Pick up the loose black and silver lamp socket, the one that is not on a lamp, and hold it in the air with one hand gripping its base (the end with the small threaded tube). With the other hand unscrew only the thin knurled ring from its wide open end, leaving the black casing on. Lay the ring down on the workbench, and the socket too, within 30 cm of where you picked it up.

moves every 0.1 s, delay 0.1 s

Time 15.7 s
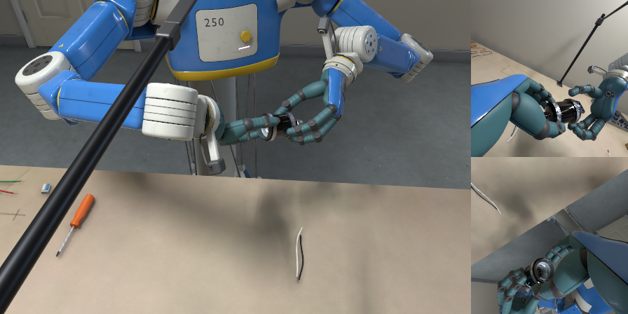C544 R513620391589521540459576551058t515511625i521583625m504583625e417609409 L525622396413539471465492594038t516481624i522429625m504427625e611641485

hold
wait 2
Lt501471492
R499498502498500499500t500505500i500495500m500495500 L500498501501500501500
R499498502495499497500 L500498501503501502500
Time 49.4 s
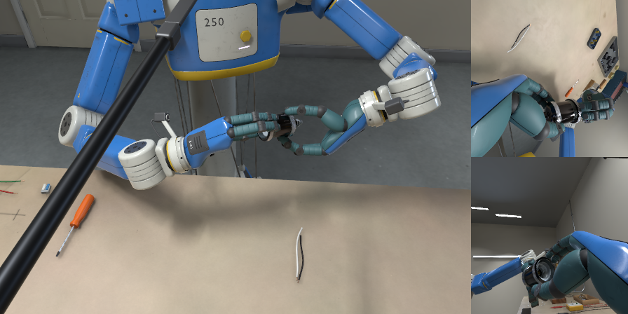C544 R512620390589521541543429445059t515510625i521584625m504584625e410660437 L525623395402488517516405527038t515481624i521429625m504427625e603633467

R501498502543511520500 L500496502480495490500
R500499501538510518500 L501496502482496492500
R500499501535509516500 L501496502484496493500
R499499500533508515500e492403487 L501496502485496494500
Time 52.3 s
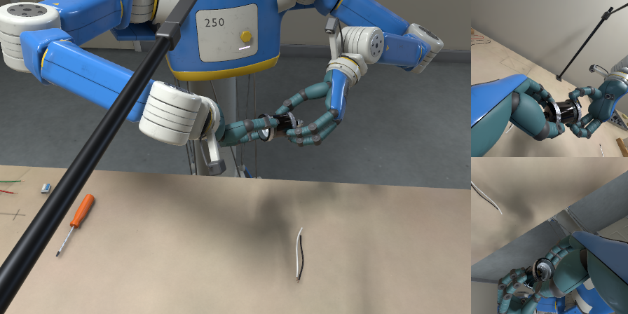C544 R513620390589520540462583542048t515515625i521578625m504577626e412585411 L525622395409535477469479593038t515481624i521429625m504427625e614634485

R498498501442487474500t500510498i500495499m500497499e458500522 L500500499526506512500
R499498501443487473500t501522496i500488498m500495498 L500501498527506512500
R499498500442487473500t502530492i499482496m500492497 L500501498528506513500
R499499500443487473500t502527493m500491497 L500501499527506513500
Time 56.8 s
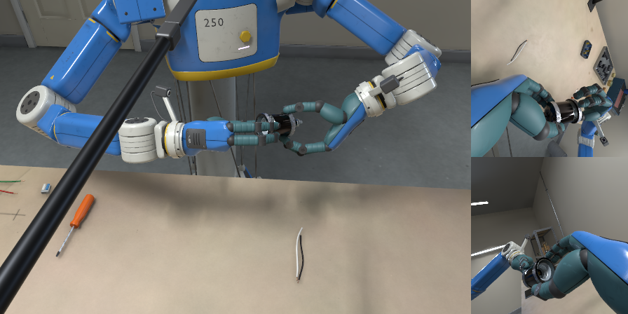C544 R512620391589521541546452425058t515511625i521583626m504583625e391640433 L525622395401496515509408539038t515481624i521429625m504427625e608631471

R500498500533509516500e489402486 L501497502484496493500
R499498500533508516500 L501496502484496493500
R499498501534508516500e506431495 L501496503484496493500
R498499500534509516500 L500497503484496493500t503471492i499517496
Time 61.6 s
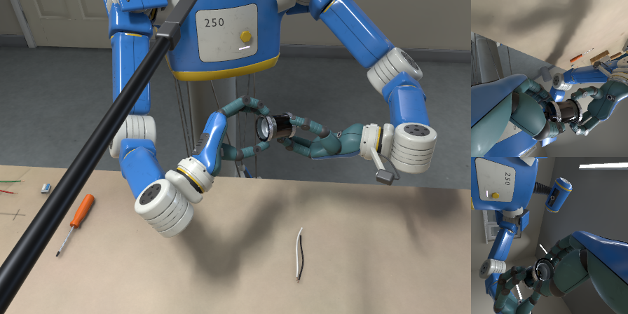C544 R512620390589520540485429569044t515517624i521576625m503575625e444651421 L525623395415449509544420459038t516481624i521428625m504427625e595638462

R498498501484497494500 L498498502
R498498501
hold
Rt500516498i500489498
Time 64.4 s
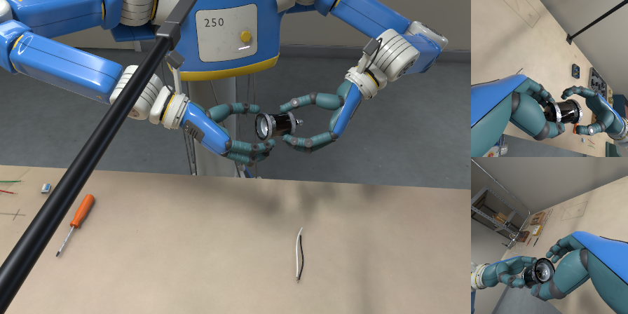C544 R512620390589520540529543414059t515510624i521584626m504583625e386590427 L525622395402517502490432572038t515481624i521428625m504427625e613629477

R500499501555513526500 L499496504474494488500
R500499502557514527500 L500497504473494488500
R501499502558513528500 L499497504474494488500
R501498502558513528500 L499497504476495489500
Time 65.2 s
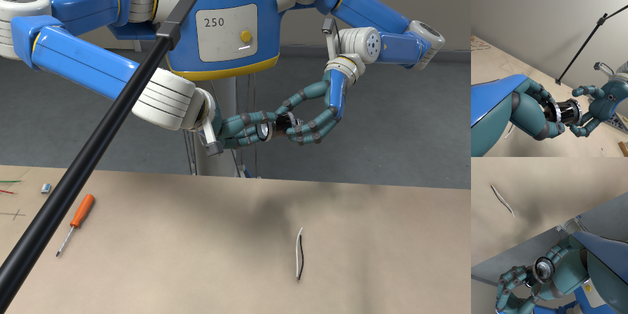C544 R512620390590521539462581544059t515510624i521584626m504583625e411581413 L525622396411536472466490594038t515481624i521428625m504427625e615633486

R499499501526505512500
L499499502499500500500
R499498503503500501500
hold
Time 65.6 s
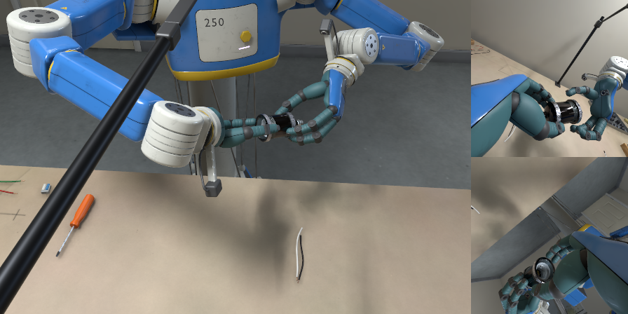C544 R512620390589521540455557569059t515510624i521584626m504583625e419587409 L525622396411536471466493594038t515481624i521428625m504427625e615634487

hold
R499499501496500498500t500506500i500495500m500495500 L500498501502500501500
R500499501490498495500 L500498500505501502500
R499499501473494487500i500495500m500495500 L500498500510502505500
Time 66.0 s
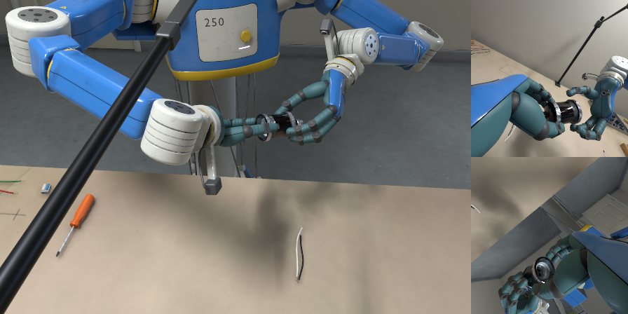C544 R512620390589521540456560567053t515513624i521581626m504581625e419587409 L525622396411536471466491594038t515481624i521428625m504427625e615634487

R499499502455490479500t500504500i500495500m500495500 L500499499514503507500
R498498501444488475500t500504500i500495500m500495500 L500499499520504509500
R498498502442487474500t499500500i500499500m501500500e459496520 L500499499524506510500
R499498501443487474500t500511498i500494499m500498499 L500499499526506512500
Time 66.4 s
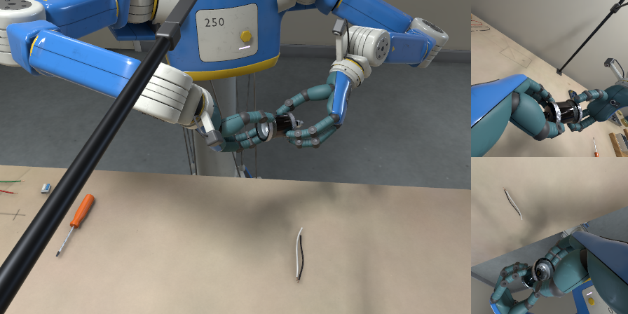C544 R512620390589521540472595513046t516516625i521577626m504576625e408585413 L525622395407532483473467590038t515481624i521428625m504427625e616630484

R499499501443486473500t501522495i499487497m500494498 L500501498527506513500
R499499500442486473500t502529493i499482496m500491498e463513522 L500501498527506513500
R499499500443487473500t502526494 L500501499527507513500
R499498501446488474500t502526494i499481496m501490498 L500501500526506512500
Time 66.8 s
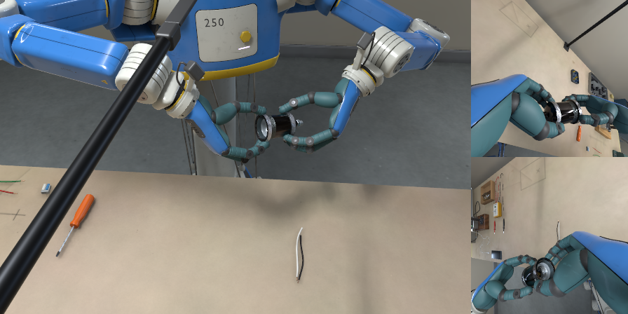C544 R512620390589521541510578438043t515518624i521576625m504576625e392587422 L525622395402518501488434574038t515481624i521428625m504427625e614628479

R499499502448488475500t502524495i499483497 L500501500525506512500
R500500501453489478500t502522495i500485497m500492498 L500501500522505510500
R501500501460491481500t502519496i500487498m500493499 L500501499519504509500
R501500501465492482500t501516497i499489498m500494499 L500501500517504508500
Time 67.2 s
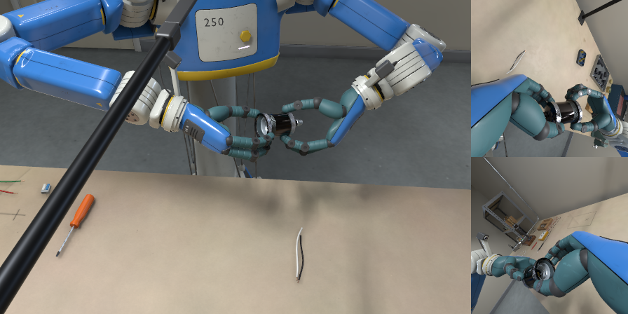C544 R512620390589522541538515409043t516518624i522576625m504575625e384600427 L525622395401502512504413548038t515481624i521429625m504427625e610629473

R501500501465491482500t501514497i499490498m501495499 L499501500517504508500
R500500500462491481500t501513498i499491499 L499500501518504509500
R499500500459490479500t501514498e559612527 L499500501520505509500
R499500500456489478500t501517497i499489498 L500501501521505510500
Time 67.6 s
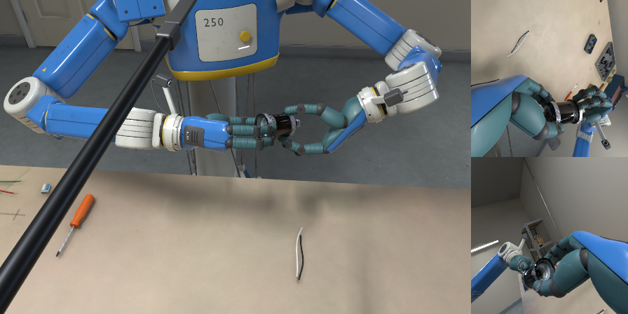C544 R512619390589522540546460421044t516517624i521576625m504575625e390639433 L525623395402487515517405525038t514481624i521429625m504427625e607630469

R500500501453488477500m500494499 L500501501522505511500
R501500501449488476500 L500502501524505511500
R501499502446487474500i500489498e566508486 L500502502525506512500
R500499502443486473500 L499501503525506512500
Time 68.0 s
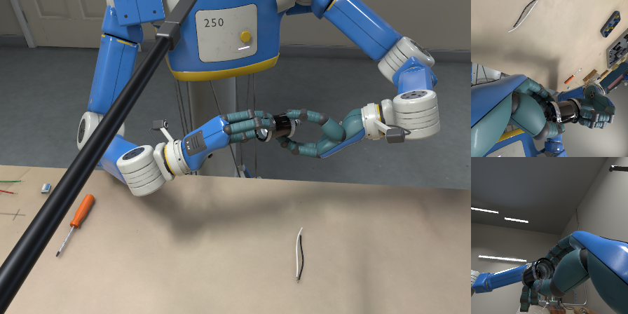C544 R511620390589521540534410471043t516517624i521576625m504575625e419665439 L525623395406468515531405493038t515481624i521428625m504427625e602633465

R499499502442486473500 L499501503523506511500
R499499502441486473500 L498501503520505509500
R500498502441487474500 L499500502514504507500
R499498502446488476500e523457466 L499499502509502505500
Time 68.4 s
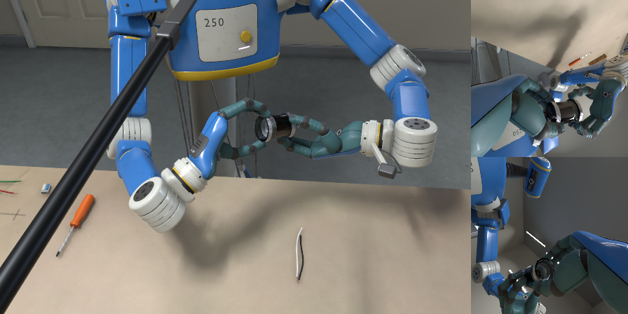C544 R511620390589520540498413549043t516517624i522576625m504575625e439659428 L525624395413452510542417463038t515481624i521429625m504427625e597636462

R499498502458490482500t500516497i499490498e509463474 L499498502504501502500t503471492
R498498502472493488500e499473482 L498498503502501501500
R498498501486497494500
L499498501500500500500
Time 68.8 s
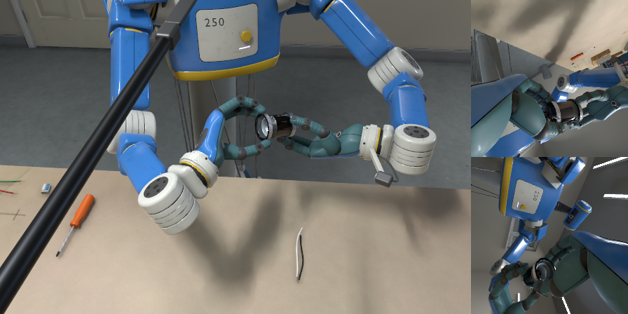C544 R512620390589520540473451583043t516517624i521576625m504575625e444645418 L525623395415448508544421457038t515481624i521429625m504427625e596638462

hold
hold
R500498502500500501500t501513498i500491499m500495499
R499498502501500501500t500505500i500497500m500498500
R499498502504501502500t500499500i500501500m500501500 L499498502498499499500
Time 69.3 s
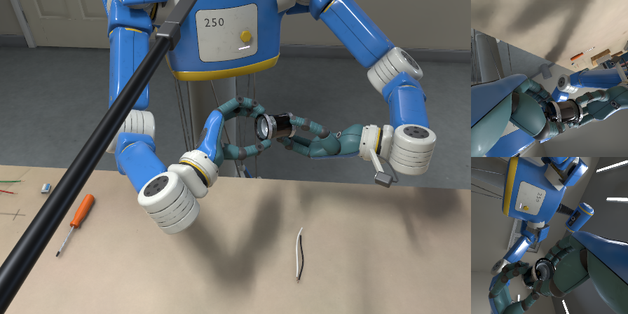C544 R512620390589520540473452584043t516517624i521576625m504575625e444644417 L525623395415448508544421457038t516481624i521429625m504427625e596638462

R499499501511503505500t500497500i500503500m500503500 L499498502495499497500
R500499501528507513500t500496500i500505500m500505500 L500498501490498495500
R500499502545511521500t500494500i500507500m500507500e480531521 L500497500485497493500e508490501
R499499502555513525500t500496500i499505500 L500496500480495491500
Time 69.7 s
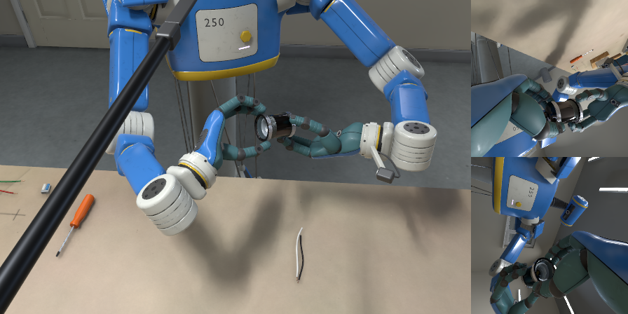C544 R512620390589521540481437575050t516514624i522579625m504578626e442647419 L525623395413452510542417463038t516481624i521429625m504427625e597637462

R498498502558513526500i499502500 L500495501476494489500
R498498502559514526500e456530534 L500494502474494488500
R499499502559514527500 L500494502472494487500
R499499502558514526500e437502522 L500495501472493487500
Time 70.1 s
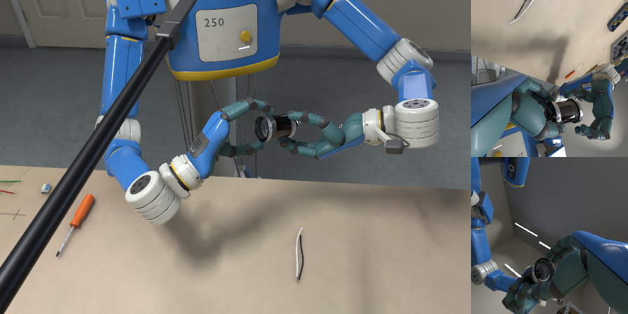C544 R512620390589522540519402510058t516510624i521584626m504584626e429661431 L525623395407468516532405493038t516481624i521429625m504427625e601633465

R499498501557514525500 L500495501473493487500
R499498501554513524500 L500495501475494488500
R500498502550512523500e428423484 L500495502476495489500
R501499502544511520500 L500496502479495491500
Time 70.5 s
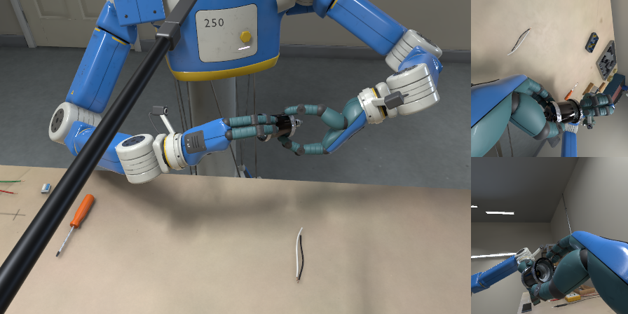C544 R512620390589521541544435438059t516510624i521583626m504584626e402655437 L525622395402491515514406530038t516481624i521429625m504427625e607630469

R500499501539510518500 L501497502482496492500
R499499501535509517500 L501497502484496493500
R499498500534508517500e493401487 L501497503484496493500e503499505
R499498500534508516500e503419493 L501496503483496493500e508496511
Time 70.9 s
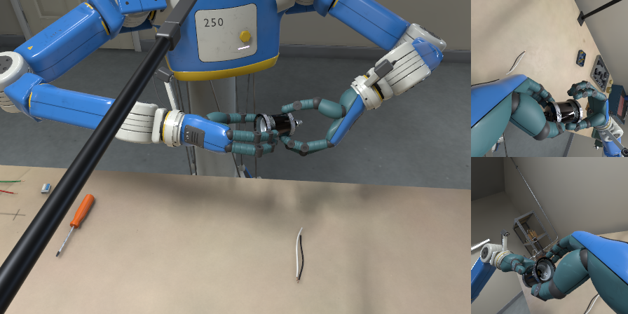C544 R512620390589521541543490411059t516510624i521583626m504584626e384616429 L525622395401506510501416554038t516481624i521429625m504427625e611628474

R499499501536509516500e507440496 L500496503483496493500
R499499501536509517500 L500496503483496492500
R500499501542510521500 L499497503480495491500
R500498500550512524500 L499497503476494489500
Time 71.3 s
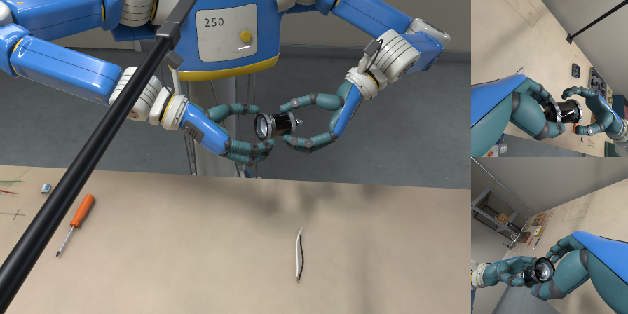C544 R511620390589520540530540414059t516510624i521583626m504584626e386590427 L525622395401517502490431572038t516481624i521429625m504427625e614627478

R500498500557513527500 L499497504473494488500
R501499502558514527500e535484479 L499496505473494488500
R501499502558513527500 L500497504475494489500
R500499502558513527500 L499497504477495490500
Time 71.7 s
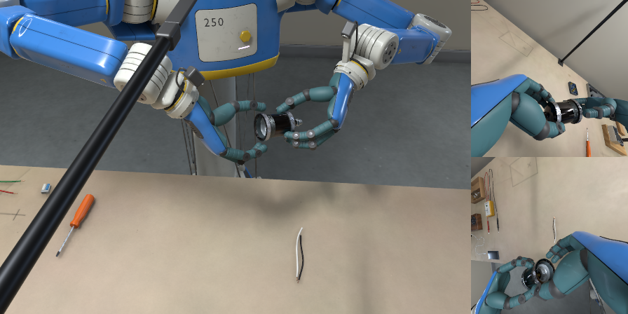C544 R511620390590520540496592462059t516510624i521583626m504584626e396581421 L525622396406530486475462589038t516481624i521429625m504427625e617627483

R500499502558513527500 L499498503482496492500
R500498502557512527500e544522476 L499498502487497494500
R500499502548510522500 L499498501492498496500
R499500502537508517500
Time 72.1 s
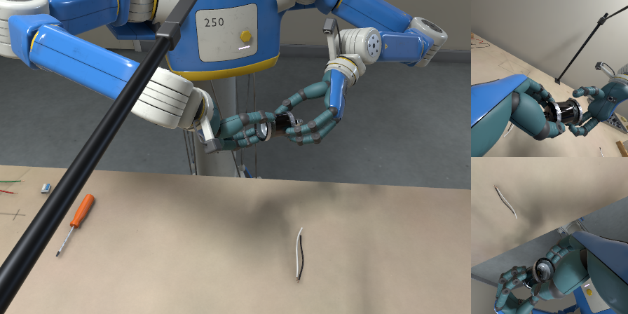C544 R512619390590521539463584540059t516510624i521583626m504584626e412582412 L525622396410535473467489594038t516481624i521429625m504427625e616631487

R499499502521505510500
hold
R499499502502500501500
hold
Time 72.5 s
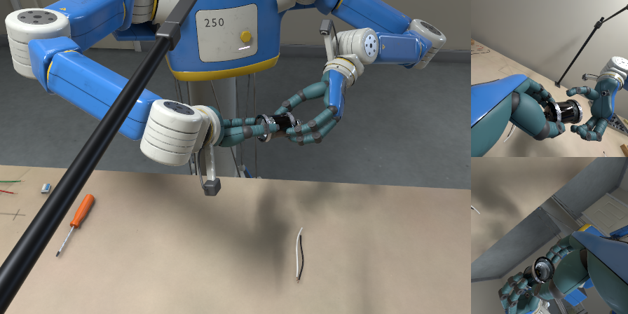C544 R512620390589521540456557569059t516510624i521583626m504584626e419588409 L525622396411536471466492594038t516481624i521429625m504427625e616632487

R499499501
R499499501498500499500t500506500i500495500m500495500
R499499501495499497500 L500499501502501501500
R499499502485497493500i500495500m500495500 L500498501506501503500
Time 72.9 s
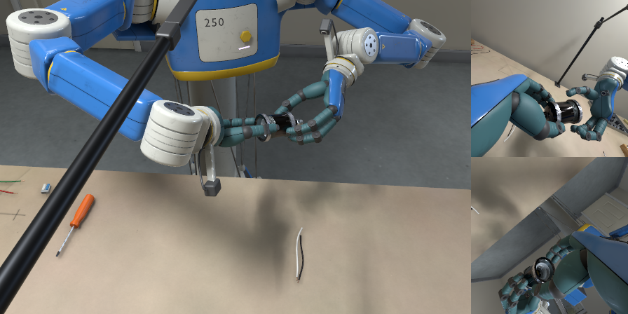C544 R512620390589521540456558569056t516511625i521582626m504583626e419588409 L525622396411536471466492594038t516481624i521429625m504427625e616632487

R499499502467493485500t499504500i500495500m500494500 L500499500511502505500
R499498502451489478500t499504500i500495500 L500499500516504508500
R499498501443486474500t500502500i500498500m500499500 L500500499521505510500
R499497501441486473500t501514498i500492499m500497499e458497521 L500499499525506512500
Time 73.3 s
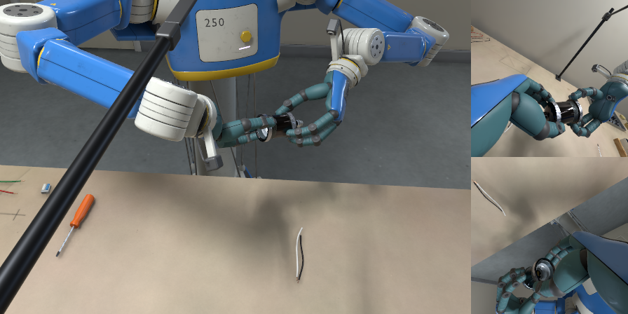C544 R512620390589521540464585537046t515516625i521577626m504576626e411586412 L525622396408533478470478593038t516481624i521429625m504427625e617629485

R499498501442487473500t502525495i500485497m501493498 L500499498527506512500
R499498501442487473500t502527493i500483496m501492497 L500500498528506513500
R499499501443487473500t502525494i499482496m501490497 L500501499527506513500
R499499501443487474500t501522495i499484497e471519519 L500501499527506513500
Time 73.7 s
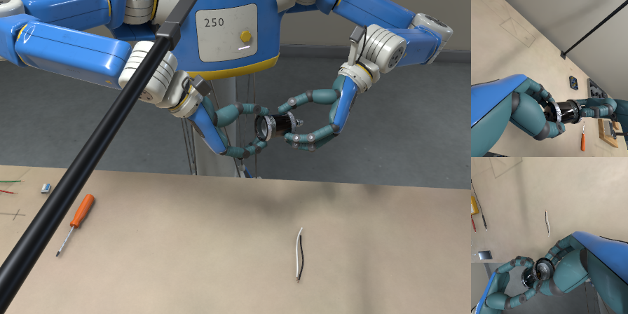C544 R512620390589521540498591458043t516518624i521576625m504576625e395586421 L525622395403523496483443580038t516481624i521429625m504427625e616625480

R499499501446487475500t501521495i499485497m500492498 L500501499526507512500
R499498501450488476500t501519496i500487497 L500500499524506511500
R500500501456489478500t501517497i500488498m500493499 L500501500521505510500
R501500501460491481500t501516497i499489498m500494499 L500501500519504509500
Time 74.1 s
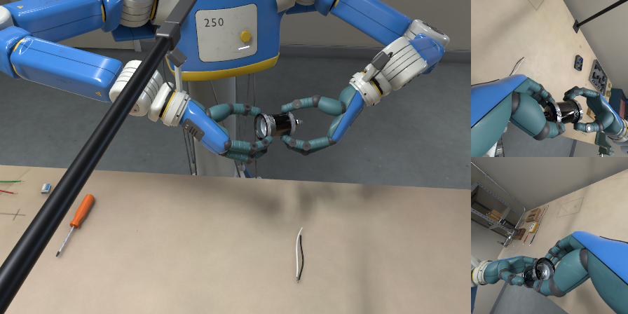C544 R511619390589521541532534412043t516518624i521576625m504575625e385596427 L525622395401506509501417556038t516481624i521429625m504427625e612627474

R501499501464492482500t501515498 L500501500517504508500
R501499501463491481500t501514498i499490499 L499500500518504508500
R499500500461490480500 L499501501519504509500
R499500500458490479500m501495499e565602526 L499501501520505510500
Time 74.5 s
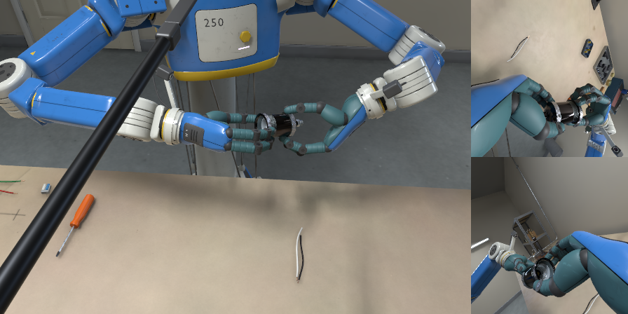C544 R512619390589522540545476414043t516517625i521576625m504575625e387632432 L525622395401491514513406532038t515481624i521429625m504427625e608628470

R500500501454489478500 L500502501521505510500
R500499501452488477500t500513498 L500501501522505511500
R500499501448487475500i500491499e573523494 L500501502525506512500
R501499501444486474500 L500501502526506512500
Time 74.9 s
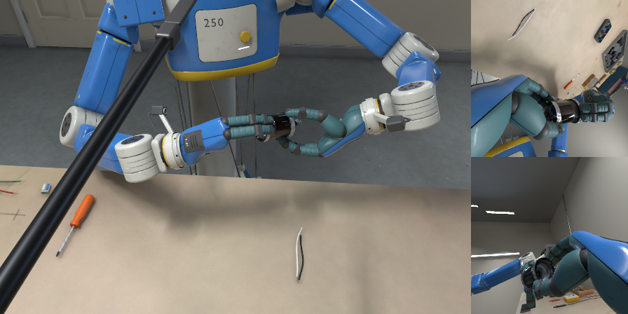C544 R511620390589522540540422452044t516517625i521576626m504575625e414664439 L525623395405474516527404503038t516481624i521428625m504427625e604631466

R500499502442486473500 L499501502525506511500
R500499502442486473500t500512498 L499501503522505510500
R499499502441486473500i499492498m500496499e536461461 L498500503517505509500
R500498502441487474500 L499499503512503506500
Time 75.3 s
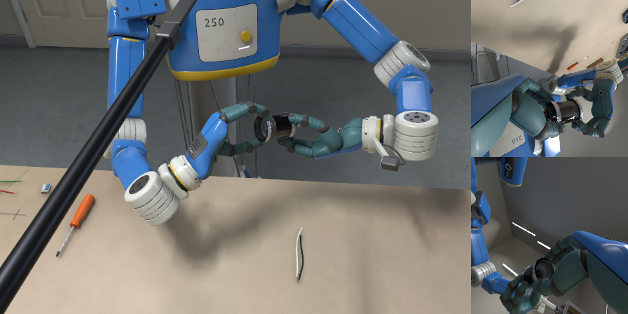C544 R511620390589520540514403518044t516517625i522576626m504575625e437661430 L525623395411457511539412472038t516481624i521429625m504427625e599635463

R499498502450489478500 L498499502507502504500
R499498502462491484500t500514498i499490499m500495499e507466478
R498498502478495491500t500517497i499489499m500494499
R498498502491498497500 L499498502
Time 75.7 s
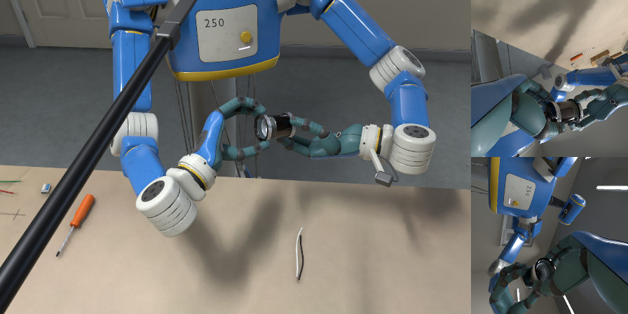C544 R512620390589520540476445580044t516517625i521576625m504575625e445646418 L525623395415448507544421457038t516481624i521429625m504427625e597637462

Rt500516497i500489498
R499498501499500500500t500515497i500490498
Rt500514498m501495499
Rt500513498i500491499
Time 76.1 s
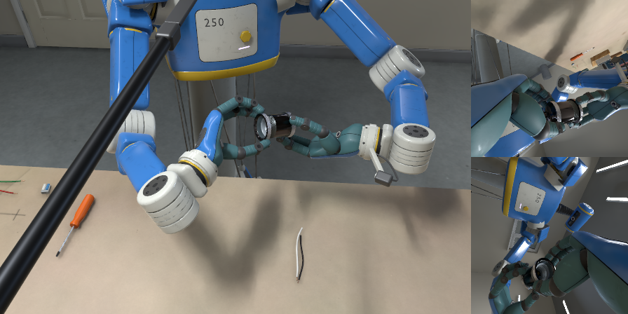C544 R511620390589521540473452584043t516517625i521576626m504575626e444644417 L525623395415448507544421457038t516481624i521429625m504427625e597637462

Rt500508499i500495499m500497499
R499499501501500500500t500502500i500499500m500499500
R499499501502501501500t500498500i500502500m500502500 L499498502500500499500
R500499501506502503500t500497500i500504500m500504500 L500498501498499498500
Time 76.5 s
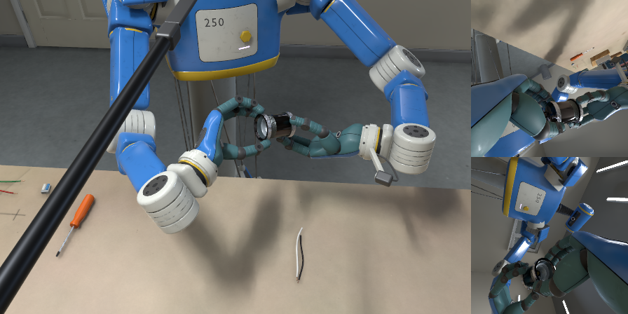C544 R511620390589520540473452584045t516516625i522576626m504576626e444644417 L525623395415448507544421458038t516481624i521429625m504427625e597637462

R500498502515504507500t500493500i500507500m500509500e493509505 L500498501494499497500t501471492
R500498502533508515500m500507500 L500497501489498495500
R499499502549511523500t499497500 L500496501484496493500
R498499501557513526500m500500499e468538531 L500495500478495490500
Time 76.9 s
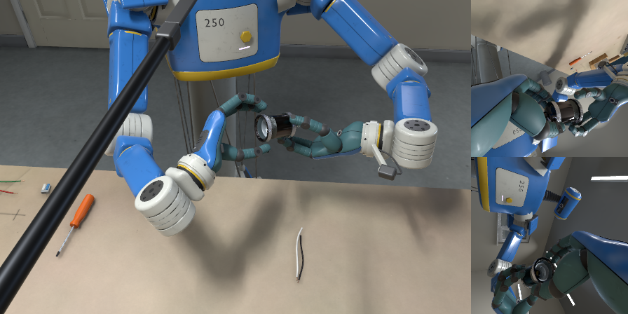C544 R512620390589521540483434573058t516510625i522583626m504583626e441648419 L525624395413452510542417464038t516481624i521429625m504427625e598636462

R498498502558514526500 L500495501475494488500
R498498502558514526500i499500500 L500495501473494487500e514487508
R498499502559514526500 L500495501473493488500e515488510
R499499501558514526500e434495519 L500494501472494488500
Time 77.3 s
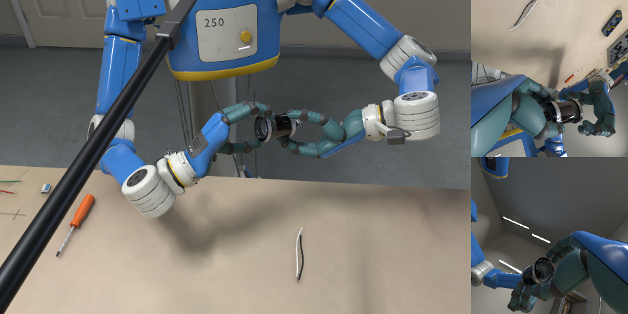C544 R511620390589522540522403505059t515510625i521584626m504583625e427662432 L525623395406470515530405496038t515481624i521429625m504427625e603632465

R499499501556514526500 L500495502473494488500
R500498502552513524500 L500495502475494488500
R500498502549512522500e432416482 L500496502477494489500
R501498502543510519500 L500496502480495491500
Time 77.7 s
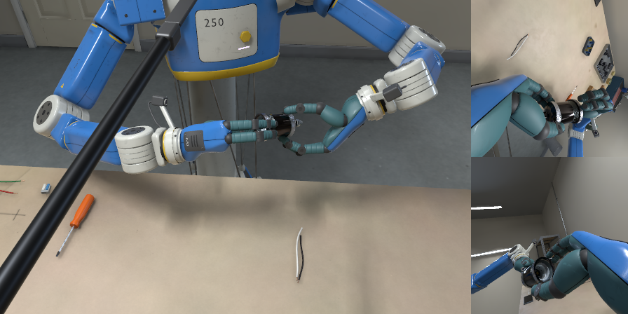C544 R511620390589521541545447428059t515510625i521584626m504583625e400653436 L525622395401494514511408537038t515481624i521429625m504427625e608628470

R500499501538509518500 L501496502482496492500
R500499501536509517500e484396483 L501496502483496493500
R498498500535509517500e496406490 L501497502483496493500e504499506
R498498500535509517500e504427494 L500497503483496493500
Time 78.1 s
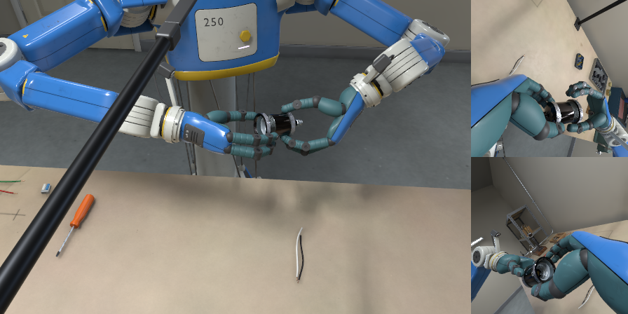C544 R512620390589520541542501409059t515510625i521584626m504583625e384613429 L525622395401508508499419559038t515481624i521429625m504427625e612626475

R498498500536509517500 L500497503483496492500
R500499501539510519500 L500496503482495491500
R500499501547511522500 L499497504478495490500
R500498500554513526500 L500496504474494489500
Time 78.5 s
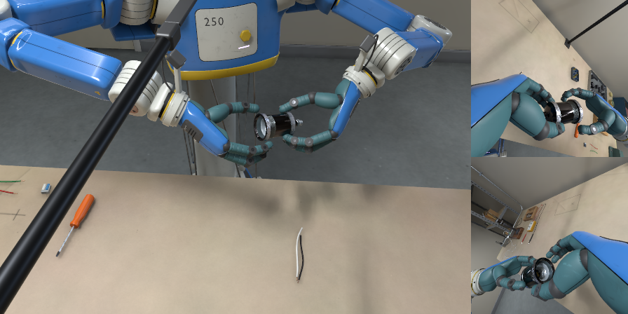C544 R511620390589520540524554419059t515510625i521584626m504583625e386589427 L525622395402520499486437576038t515481624i521429625m504427625e614625479

R501498501558513527500 L500497504473494488500
R501498502557513527500 L499497504474494488500
R501499502558513527500e542491477 L499498504476494489500
R500499502558513527500 L499497503479495491500
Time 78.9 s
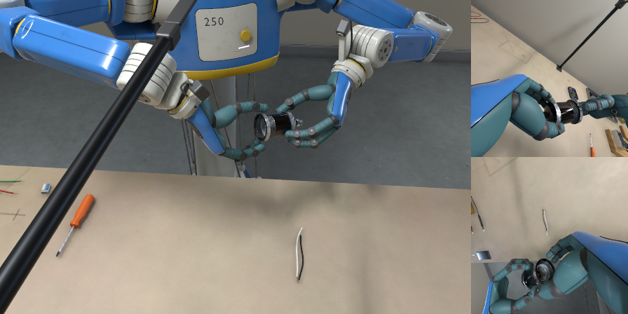C544 R511620390590520540487597481059t515510625i521584626m504583625e397582420 L525622396407532482472471591038t515481624i521429625m504427625e617626484

R500498502558513527500e546510476 L499497502484496493500
R500498502553511525500e541524478 L499498502489498495500
R499500502543509520500
R499500502529506514500
